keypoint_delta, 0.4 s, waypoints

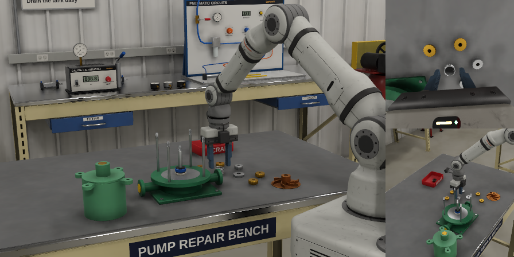R 75 509 1675, 0 100 0, 93 0 37, 48. Camera 544, -1 23 97, 100 2 0

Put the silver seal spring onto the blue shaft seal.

R499518502501500500501500498
